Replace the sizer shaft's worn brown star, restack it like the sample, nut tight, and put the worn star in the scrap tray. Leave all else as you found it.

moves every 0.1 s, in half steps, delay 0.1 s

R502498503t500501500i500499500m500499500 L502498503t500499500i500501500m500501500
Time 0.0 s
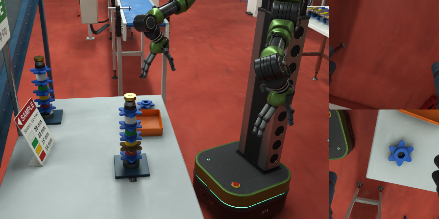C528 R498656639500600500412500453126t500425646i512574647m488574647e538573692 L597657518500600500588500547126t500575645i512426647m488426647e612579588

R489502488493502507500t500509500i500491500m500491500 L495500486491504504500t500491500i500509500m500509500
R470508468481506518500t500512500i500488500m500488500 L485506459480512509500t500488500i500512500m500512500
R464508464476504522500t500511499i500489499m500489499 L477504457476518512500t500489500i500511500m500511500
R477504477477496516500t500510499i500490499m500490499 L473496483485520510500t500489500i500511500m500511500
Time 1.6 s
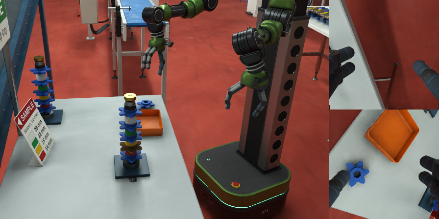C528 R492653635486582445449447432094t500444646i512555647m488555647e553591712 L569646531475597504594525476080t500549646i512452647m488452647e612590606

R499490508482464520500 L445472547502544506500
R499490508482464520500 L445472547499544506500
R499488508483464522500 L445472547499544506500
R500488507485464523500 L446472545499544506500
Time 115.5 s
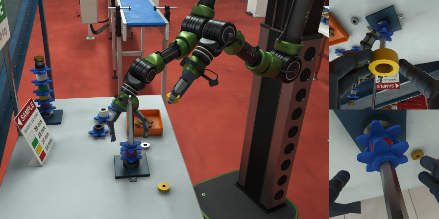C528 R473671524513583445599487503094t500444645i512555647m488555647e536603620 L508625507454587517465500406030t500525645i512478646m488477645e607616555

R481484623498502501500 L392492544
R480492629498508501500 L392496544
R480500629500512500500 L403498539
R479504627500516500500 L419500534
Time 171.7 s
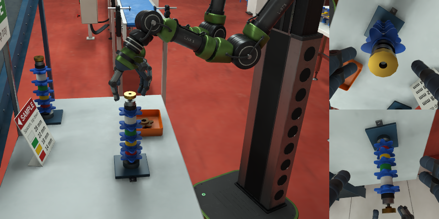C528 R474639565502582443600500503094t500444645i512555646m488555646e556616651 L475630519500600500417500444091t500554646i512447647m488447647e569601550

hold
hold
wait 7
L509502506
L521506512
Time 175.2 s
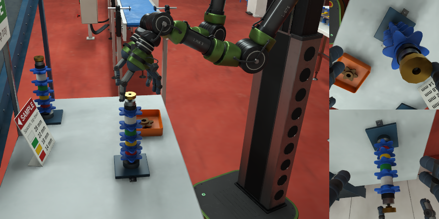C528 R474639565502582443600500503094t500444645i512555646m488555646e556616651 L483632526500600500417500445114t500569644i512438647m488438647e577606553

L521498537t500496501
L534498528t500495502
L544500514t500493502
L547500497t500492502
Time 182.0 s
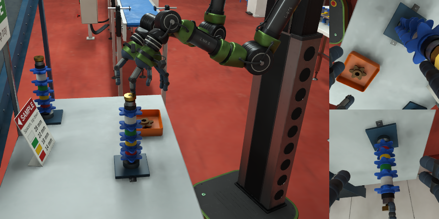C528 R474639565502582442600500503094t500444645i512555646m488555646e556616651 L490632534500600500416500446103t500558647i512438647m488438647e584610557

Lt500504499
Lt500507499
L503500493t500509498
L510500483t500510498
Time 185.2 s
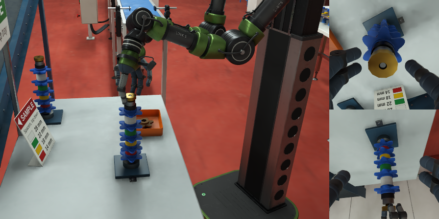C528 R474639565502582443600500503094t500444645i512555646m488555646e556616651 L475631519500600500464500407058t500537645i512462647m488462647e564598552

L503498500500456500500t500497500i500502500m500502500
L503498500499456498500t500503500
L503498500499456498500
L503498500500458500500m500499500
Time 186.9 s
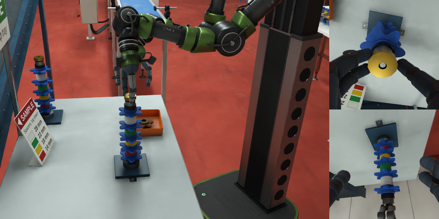C528 R474639565502582442600500503094t500444645i512555646m488555646e556616651 L475631519500600500524500403032t500525646i512477647m488476647e555591551

Lt500476489i500517493m500518493
Lt500476489i500518493m500519493
L503496500500506500500t500474488i500520492m500522492
L501496502500516500500t500472486i500523490m500524490
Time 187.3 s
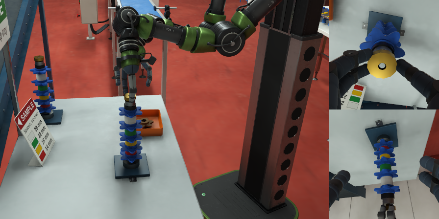C528 R474639565502582443600500503094t500444645i512555646m488555646e556616651 L476631519500600500524500403029t500523645i512478646m488476646e555591551

L501496502500526500500t500471485i500524490m500526490
L501496502498530501500m500525490
L501496502498532501500
L501496502498532501500
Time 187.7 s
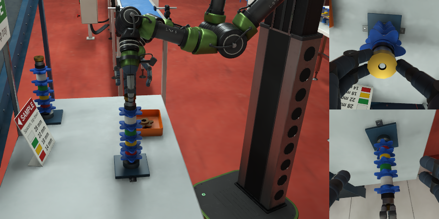C528 R474639565502582443600500503094t500444645i512555646m488555646e556616651 L476631519500600500510500400029t500523644i512478646m488477646e557593551

L501496502500528500500
L501496502500520500500
L501496502498512501500
L501496502498510501500
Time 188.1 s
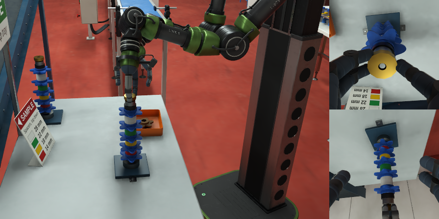C528 R474639565502582443600500503094t500444645i512555646m488555646e556616651 L475631519500600501495501400029t500523644i512478646m488477646e559595552

hold
L501496502500508500500
hold
L501496502498508501500
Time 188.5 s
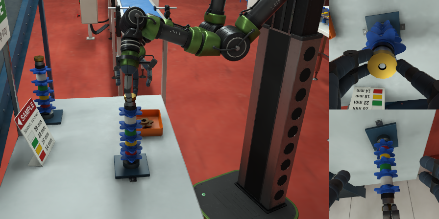C528 R474639565502582443600500503094t500444645i512555646m488555646e556616651 L475631519500600501492501400029t500523644i512478646m488477646e560595552

L501496502498508501500
L501496502497508500500
L501496502499508498500
L501496502500508500500
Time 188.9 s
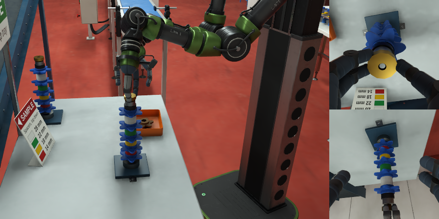C528 R474639565502582443600500503094t500444645i512555646m488555646e556616651 L475631519500600500489500401029t500523644i512478646m488477646e560595552

L501496502500510500500
L501496502498514501500
L501496502498514501500
L503498500500498500500
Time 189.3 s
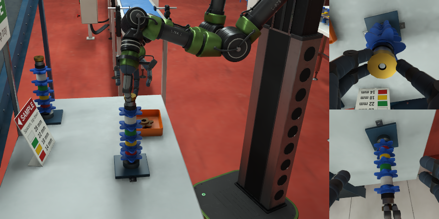C528 R474639565502582443600500503094t500444645i512555646m488555646e556616651 L475631519500600500484500401029t500523644i512478646m488477646e561596552

hold
hold
hold
L501498502
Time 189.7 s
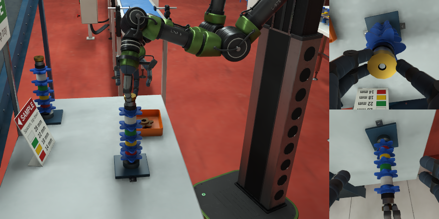C528 R474639565502582443600500503094t500444645i512555646m488555646e556616651 L475631519500600501487501401029t500523644i512478646m488476646e561596552

Lt500476490i500519493m500521492
Lt500491497i500508498m500508498
Lt500501500i500499500m500499500
Lt500502500i500498500m500498500
Lt500502500i500497500m500497500
Lt500503500i500497500m500496500
Lt500512500i500488500m500489500
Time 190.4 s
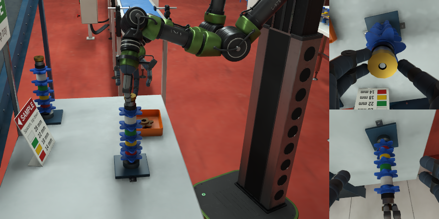C528 R474639565502582443600500503094t500444645i512555646m488555646e556616651 L475631519500600500486500401036t500526644i512475646m488473646e560596552

Lt500518501i500483500m500484500
Lt500514501m500487500
hold
hold
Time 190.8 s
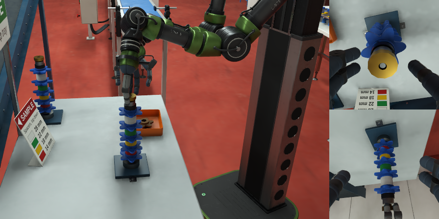C528 R474639565502582442600500503094t500444645i512555646m488555646e556616651 L475631519501600500486500401068t500543645i512459646m488458647e561596552

hold
L503496500
L503482500
L504466499
L511456495500504503500
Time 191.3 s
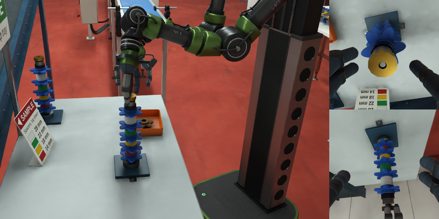C528 R474639565502582443600500503094t500444645i512555646m488555646e556616651 L475629519500600500486500401069t500544645i512458646m488457646e560595552

L525456487502506506500
L551468472505514514500
L577482456508520521500
L596494445508526529500
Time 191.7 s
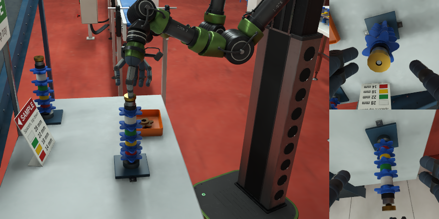C528 R474639565502582442600500503094t500444645i512555646m488555646e556616651 L480623516495600502480501402069t500544645i512458646m488457646e563598551

L604496440509528530500
L604498440509528530500
L598498441508528529500
L582498453506522523500
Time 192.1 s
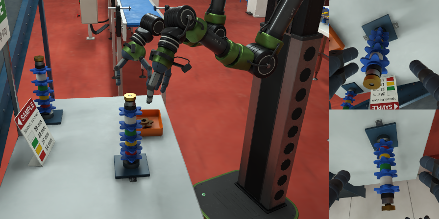C528 R474639565502582442600500503094t500444645i512555646m488555646e556616651 L498623505478597510464501407069t500544645i512458646m488457646e583609548

L561498465504518519500
L535498480
hold
L506498498
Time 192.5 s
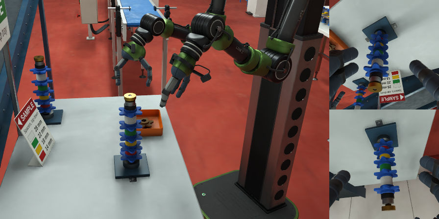C528 R474639565502582443600500503094t500444645i512555646m488555646e555616650 L507622499469594515454499411069t500544645i512458646m488457646e596613548

hold
hold
hold
hold
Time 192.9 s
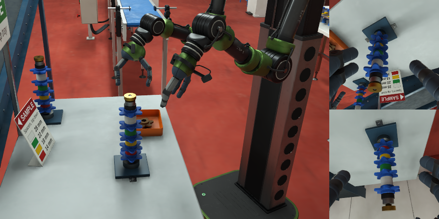C528 R474639565502582443600500503094t500444645i512555646m488555646e555616650 L508622499469594515454499411069t500544645i512458646m488457646e596613548

hold
hold
hold
hold
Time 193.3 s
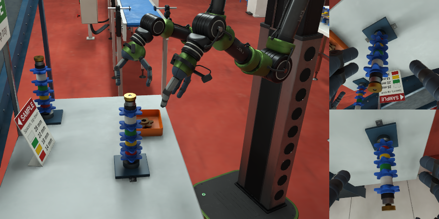C528 R474639565502582443600500503094t500444645i512555646m488555646e555616650 L508623499469594515454499411069t500544645i512458646m488457646e596613548

hold
hold
hold
hold
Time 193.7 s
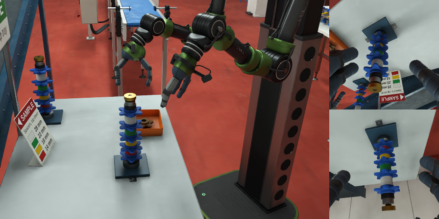C528 R474639565502582443600500503094t500444645i512555646m488555646e555616650 L508623499469594515454499411069t500544645i512458646m488457646e596613548

done
